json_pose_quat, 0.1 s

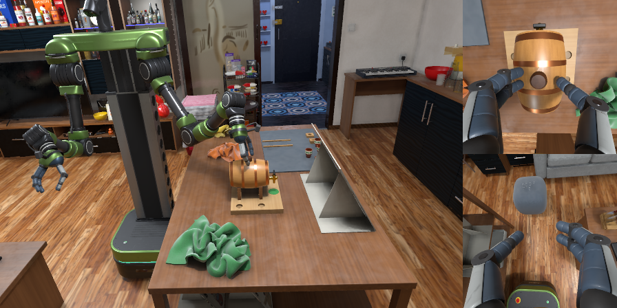R 606 -118 961, 68 6 -73, 7 -100 -2, 52, tips 0 -35 146, 12 34 147, -12 34 147. L 482 663 996, -3 25 -97, 99 -11 -6, 51, tips 0 35 145, 12 -33 146, -12 -34 146. Base. Camera 1567 661 1552, -89 -5 -44, -3 100 -6
{"right": {"position": [0.606, -0.118, 0.961], "rotation": [0.021, -0.930, -0.031, -0.365], "gripper": 0.052, "thumb": [0.000, -0.035, 0.146], "index": [0.012, 0.034, 0.147], "middle": [-0.012, 0.034, 0.147]}, "left": {"position": [0.482, 0.663, 0.996], "rotation": [0.106, -0.743, -0.657, -0.072], "gripper": 0.051, "thumb": [0.000, 0.035, 0.145], "index": [0.012, -0.033, 0.146], "middle": [-0.012, -0.034, 0.146]}, "base": [0.000, 0.000, 0.000]}

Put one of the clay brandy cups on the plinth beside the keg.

{"left": {"position": [0.482, 0.663, 1.001], "gripper": 0.052, "thumb": [0.000, 0.035, 0.146], "index": [0.012, -0.034, 0.146]}}
